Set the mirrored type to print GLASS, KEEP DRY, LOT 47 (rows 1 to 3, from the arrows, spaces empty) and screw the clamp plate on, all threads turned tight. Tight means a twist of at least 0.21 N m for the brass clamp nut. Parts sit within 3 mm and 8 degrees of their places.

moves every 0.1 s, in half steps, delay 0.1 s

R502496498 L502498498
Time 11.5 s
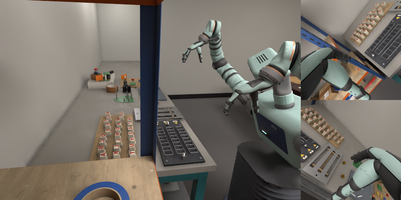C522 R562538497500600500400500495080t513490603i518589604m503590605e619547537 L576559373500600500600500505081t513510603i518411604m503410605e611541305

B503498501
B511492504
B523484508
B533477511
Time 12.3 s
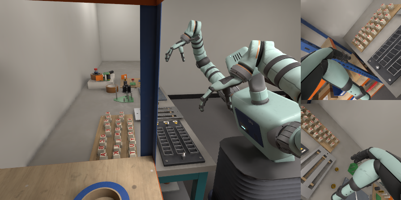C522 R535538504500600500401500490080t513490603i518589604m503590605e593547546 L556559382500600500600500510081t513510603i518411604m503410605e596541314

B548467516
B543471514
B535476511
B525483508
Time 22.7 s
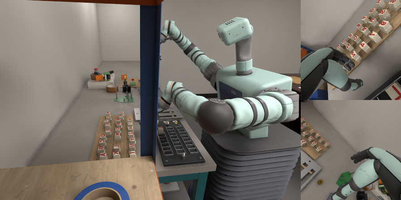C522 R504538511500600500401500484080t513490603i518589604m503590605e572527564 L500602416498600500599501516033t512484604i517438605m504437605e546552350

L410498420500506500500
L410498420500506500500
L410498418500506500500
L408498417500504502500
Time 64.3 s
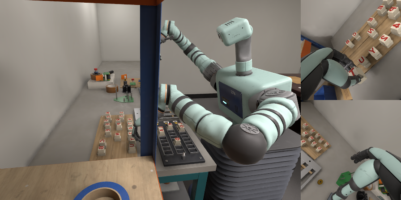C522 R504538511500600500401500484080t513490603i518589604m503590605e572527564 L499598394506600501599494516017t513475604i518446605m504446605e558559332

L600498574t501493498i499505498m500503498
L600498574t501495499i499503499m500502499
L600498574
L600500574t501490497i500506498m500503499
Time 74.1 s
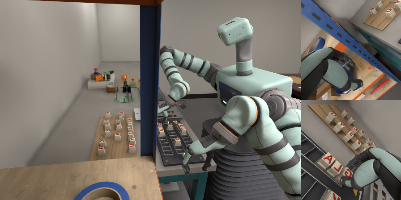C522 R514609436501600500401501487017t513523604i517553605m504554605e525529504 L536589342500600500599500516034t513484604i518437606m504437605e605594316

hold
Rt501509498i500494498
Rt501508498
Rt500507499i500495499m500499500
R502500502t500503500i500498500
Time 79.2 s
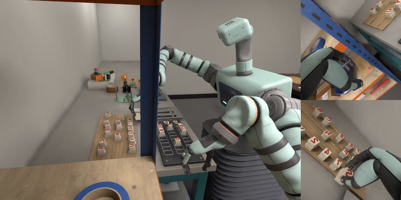C522 R489598444500600501401500487017t512524604i518553605m503554605e527529517 L536589342500600500599500516034t513484604i518437606m504437605e605594316

R597498409500498500500i500497499
R594502413498496498500t501504499
R578510428t501505499
R559516448t501508498i499495499
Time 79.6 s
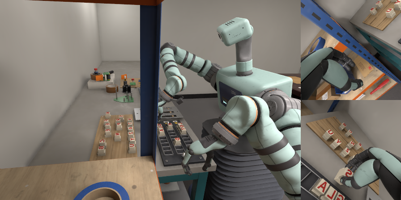C522 R510598424500600501401500485019t513523604i518554605m503555605e527524496 L536589342500600500599500516034t513484604i518437606m504437605e605594316

R533510473t501510498i499494499m500498499
hold
Ri500493498m501497499
Rt500508498
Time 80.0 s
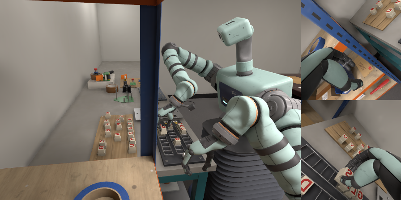C522 R518601416500600500401500485018t513524604i517554606m503555605e528524486 L536589342500600500599500516034t513484604i518437606m504437605e605594316

Rt500506498i500494498
Rt500505499i500496499m500498500
R502496502t500504499
Rt501507499
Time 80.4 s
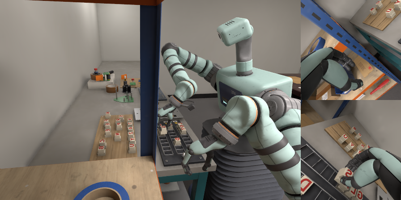C522 R518601416501600500401501484018t512523604i518553605m504554605e528524486 L536589342500600500599500516034t513484604i518437606m504437605e605594316

Rt501506499m500498499
hold
R502496502t500504499m500499499
Rt500503499i500497499
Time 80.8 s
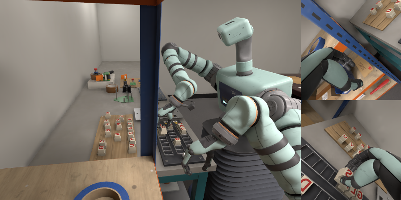C522 R518601417501600500401501484018t513523605i518553606m504554605e528524486 L536589342500600500599500516034t513484604i518437606m504437605e605594316

R502506502502500502500i500498499
R502522502503504505500i499497499
R502528500503504505500t501508498i499496499m500498499
R502524500t501512497i499493498m500497499
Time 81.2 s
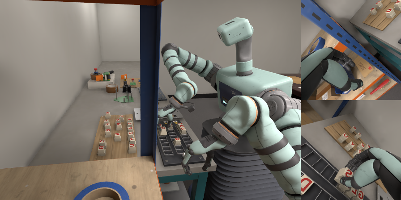C522 R518603417499600501401499486019t512522604i518553605m504555605e528525485 L536589342500600500599500516034t513484604i518437606m504437605e605594316

R502520502t501514497i500491498m500496499
R501516504t501514496i500491497
R502510502t501513497
R502504502t501510498i499492498
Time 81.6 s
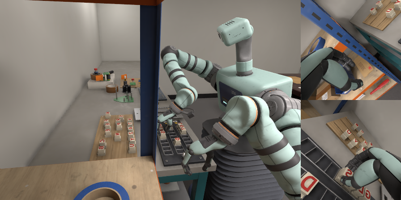C522 R518609417498600502401498486017t513524604i518553606m504554605e527528482 L536589342500600500599500516034t513484604i518437606m504437605e605594316

Rt501508498i499494498m500497499
Rt501507498i500495499m500498499
Rt501505499i500496499
Rt500503500i500498500m500499500
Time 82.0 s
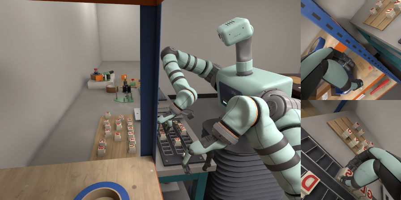C522 R518610417498600502401498486018t513523604i517553605m504554605e527528482 L536589342500600500599500516034t513484604i518437606m504437605e605594316

R502500500t500501500i499500500m500499500
Rt500499500i500501500m500501500
R502496502i500502500m500502500
R502490502t500498500i500502500m500503500
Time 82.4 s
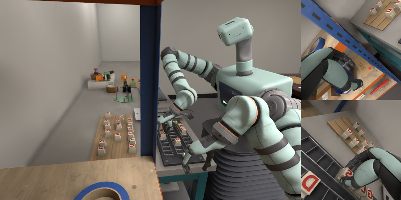C522 R518610416498600502401498486020t512522605i517554606m504555605e527529482 L536589342500600500599500516034t513484604i518437606m504437605e605594316

R502482502t500497500i500503500m500503500
R502472502t500494500i500508500m500506500
R503462503
R481464518t500497500m500504500
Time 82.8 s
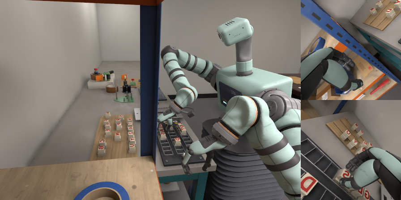C522 R518607416498600502401498486026t512519605i517558606m504558605e528527483 L536589342500600500599500516034t513484604i518437606m504437605e605594316

R444476547500498500500i500501500
R419488568500496498500
R411494574498494498500
R412496572498494500500e495522583
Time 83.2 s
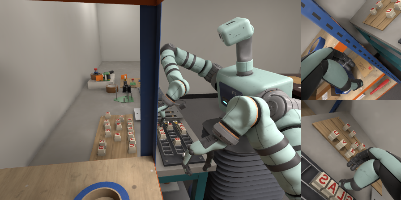C522 R507602425499600502401499485034t512516605i517563606m504562605e526526496 L536589342500600500599500516034t513484604i518437606m504437605e605594316

R414496571500496502500e500522572
R414496571500496502500e502526570
R414498573500494500500
R412500572498494500500
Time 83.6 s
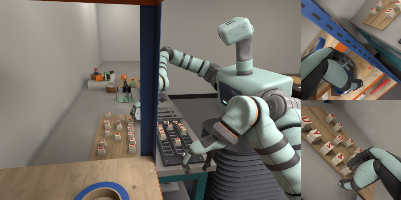C522 R487601440499600501402499481034t512516605i517562606m504562605e526531513 L536589342500600500599500516034t513484604i518437606m504437605e605595316

R412502572498496500500
R421506566500496500500
R434514555500496500500
R456516539
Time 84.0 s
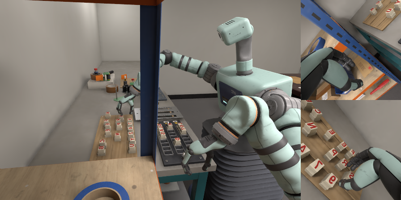C522 R468602455500600500403501477034t512516605i517562606m504562605e527537523 L536589342500600500599500516034t513484604i518437606m504437605e605595316

R481508518500498502500
hold
hold
hold
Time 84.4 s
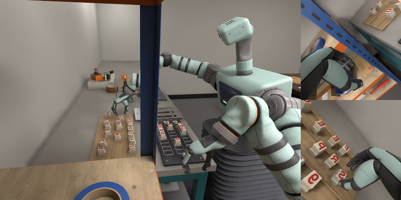C522 R462605460500600500403500475034t512516605i517562606m504562605e526540525 L536589342500600500599500516034t513484604i518437606m504437605e605595316

hold
hold
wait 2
R504512499500502500500t500507500i500493500m500495500
R504526499
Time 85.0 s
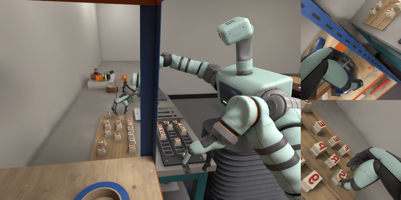C522 R462605460500600500403500475034t512516605i517562606m504562605e526540525 L536589342500600500599500516034t513484604i518437606m504437605e605595316

R502526498500502500500i500493500m500495500
R502516500
R503506503t501509498i500492498m500497499
R503498503t502518494i500486495m500494498
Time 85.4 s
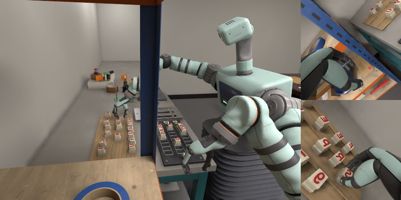C522 R462610459500600500403500477021t512522605i517555606m504557605e525543524 L536589342500600500599500516034t513484604i518437606m504437605e605595316

R502482500t502523492i499484494m500493497
R502466500t502519493i499486495
R502452500t502517494m500495498e504478499
R509446496t502515495i500488496m500496499e507468497
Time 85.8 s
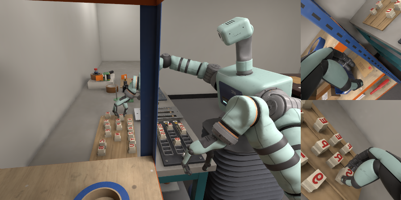C522 R462608459500600500403500477017t512525604i517554605m503555604e526541524 L536589342500600500599500516034t513484604i518437606m504437605e605595316

R537454472t502513496i500489497
R569466442500502500500i500490497m500497499
R589480426500504500500t502511497i500491497
R594490419500504500500t501510497i500492497
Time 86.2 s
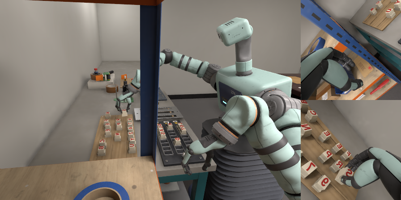C522 R470599453500600500403500477017t512525604i518554606m503555605e527534522 L536589342500600500599500516034t513484604i518437606m504437605e605594316

R595496417500504500500t501509498i500492498m500498500
R596498420t501508498
R596498420498504498500t501511497m500497499
R596498420498504498500t501510498
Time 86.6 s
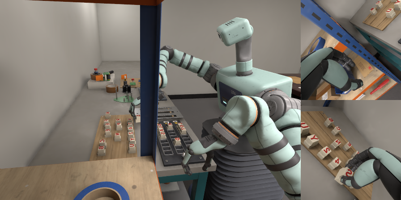C522 R491598435499600501402499480018t512524604i518554606m503556605e526529509 L536589342500600500599500516034t513484604i518437606m504437605e605594316

R596498420500504500500t501508498i499493498m500498499e510474402
R594502423500504500500t501507498i499494498e517476399
R578510436t501506499i499495499m500499500
R560514452
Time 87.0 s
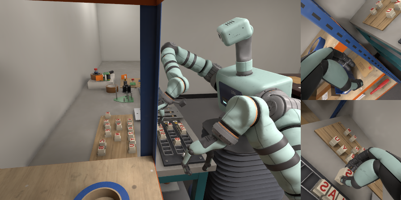C522 R511598417499600501401500483018t512523604i518553606m503555605e528523489 L536589342500600500599500516034t513484604i518437606m504437605e605594316

R532510477t501507498i500495498
R510502494
R502496502498502500500t501505499i500496499
Rt501506499i500495499
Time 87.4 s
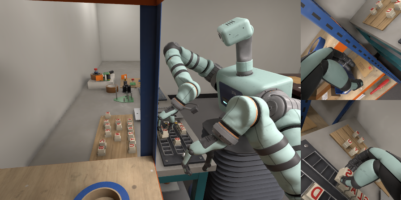C522 R519601410500600501401500484018t512523604i518554605m503555605e530523479 L536589342500600500599500516034t513484604i518437606m504437605e605594316

R502496502500500500500t501510498i499493498m500498499
R502500502t501511497i499492497
R502514502503504503500i499492498m500497499
R500528500505510505500t501509498i500493498
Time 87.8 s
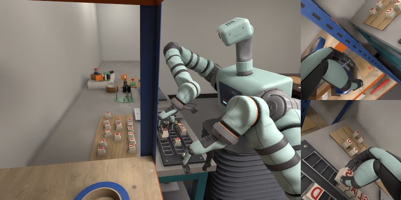C522 R519601410500600500401500484018t512524604i517553605m503555605e530523479 L536589342500600500599500516034t513484604i518437606m504437605e605594316

R500528500503508505500
R502522502
R502518502t501508498
R503516503t501507498i500494498m500498499
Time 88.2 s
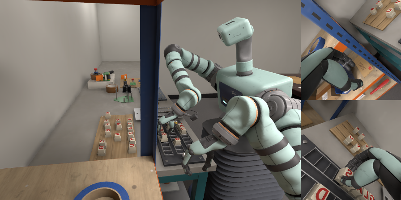C522 R519607410497600503401498489018t512523604i518553606m503555605e531525475 L536589342500600500599500516034t513484604i518437606m504437605e605594316

hold
R502500502t501507499i500495499
Rt501509498i499494499
Rt502512497i499492498m501497499
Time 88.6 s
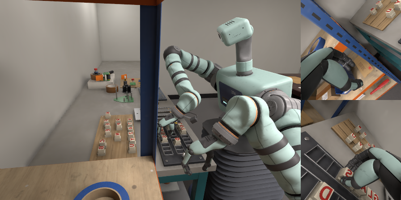C522 R519610410497600503401498489018t512523604i518553605m503555605e530527474 L536589342500600500599500516034t513484604i518437606m504437605e605594316

Rt501511497
Rt501509498i500493498m500498499
Rt501507498i500494498
R499496504t501506499m500499500
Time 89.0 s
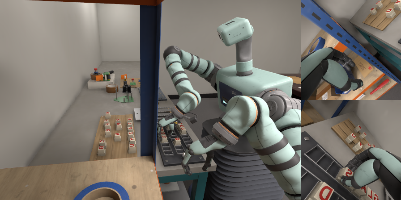C522 R519610410497600503401498489018t512524604i518553606m504555605e530527474 L536589342500600500599500516034t513484604i518437606m504437605e605594316

Ri500495499
hold
Rt501508498
Rt501506498
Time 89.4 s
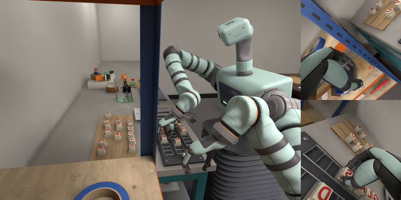C522 R519610410497600503401498489019t513523605i518553606m504555605e530527474 L536589342500600500599500516034t513484604i518437606m504437605e605594316

R502498502t500503499i500497499
R502500502t500499500i500499500m500499500
Ri500501500m500501500
R503496503t500498500i500502500m500502500
R503490503t500498500i500503500m500503500
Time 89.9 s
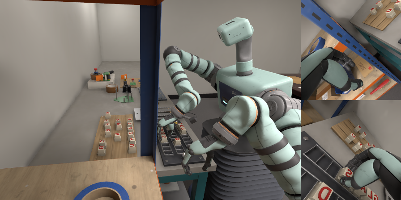C522 R519610410497600503401497489020t513522604i518554606m504555605e530527474 L536589342500600500599500516034t513484604i518437606m504437605e605594316

R502482500t500497500i500503500m500504500
R502474500t500494500i500509499m500507500
R502464502t500495500i500507499m500505500
R476464513t500497500
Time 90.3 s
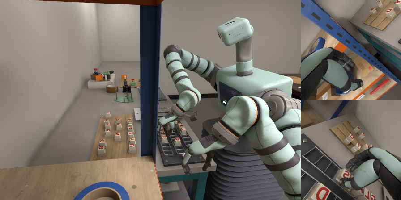C522 R519607410497600503401497489027t513519604i518558606m504560605e531525475 L536589342500600500599500516034t513484604i518437606m504437605e605594316

R430474529
R398486542498498498500i499500500
R387494546
R387496546498498500500
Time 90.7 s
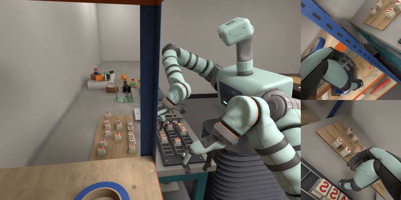C522 R506602415498600502401499488034t512516604i518563605m504563605e528526485 L536589342500600500599500516034t513484604i518437606m504437605e605594316

R389496544
R389496546498498502500
R389496546498496500500
R389498546
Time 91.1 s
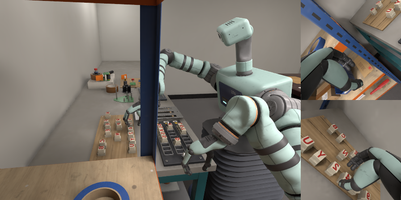C522 R481601424499600501401499487034t512516604i517563605m504563605e523534496 L536589342500600500599500516034t513484604i518437606m504437605e605594316

R389502544498498502500
R398508540498498502500
R414516534
R443516524500498502500
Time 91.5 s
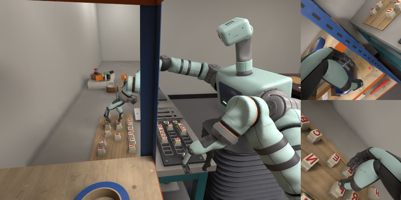C522 R456603434501600501401501485034t512516604i517563605m504563605e521543498 L536589342500600500599500516034t513484604i518437606m504437605e605594316

R477508509
R498498502
hold
hold
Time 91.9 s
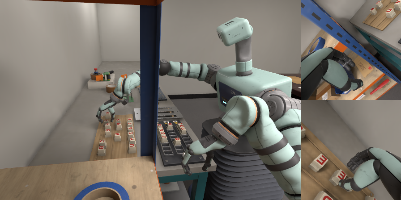C522 R448605437500600501401500484034t512516604i517563605m504563605e520548496 L536589342500600500599500516034t513484604i518437606m504437605e605594316

hold
hold
R504498501
hold
R504496501
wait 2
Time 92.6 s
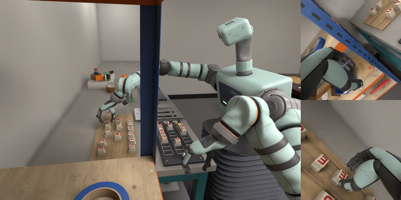C522 R449605436500600501401500484034t512516604i517563605m504563605e520548496 L536589342500600500599500516034t513484604i518437606m504437605e605594316

R503512503498506500500t500503500i500498500m500497500e500506490
R505526503498508500500t500505500i500495500m500495500e499512487
R503524503500506500500t500505500
R503516503t500505500i500495500m500495500
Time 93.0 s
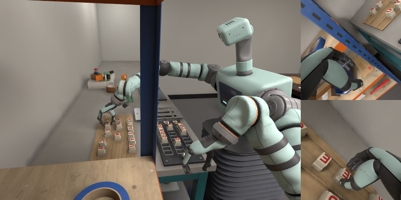C522 R449609436500600500401500488028t513519604i517560605m504560605e520548495 L536589342500600500599500516034t513484604i518437606m504437605e605594316

R503506503t500504500i500495500m500495500
R503496503t500501500i501500500m500499500
R502480502t501510498i500494499m500497499
R502466502t502523492i500486495m500493497
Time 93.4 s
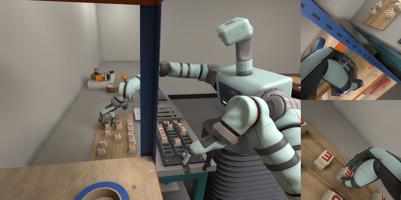C522 R449610436500600500401500488021t513522605i518556605m504556605e520549495 L536589342500600500599500516034t513484604i518437606m504437605e605594316

R503452503t504532485i499479491m500488495
R510446502t503528488i499481493m500489496
R546454498t503525489i499482493
R585470497500498500500t502523491i500484495m500491497e508454537
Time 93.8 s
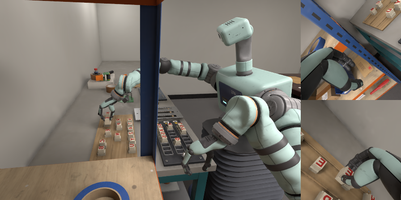C522 R451601436500600500401500488016t513526604i517555605m503555605e521545496 L536589342500600500599500516034t513484604i518437606m504437605e605594316

R605480497t502519493i500487496m500493498e513452542
R614488495t501515495i500489497m500494498e515456534
R616496494500498498500t501511497i499492498m500495499e514462522
R616498494t500507498i499494498m500496499e513466515
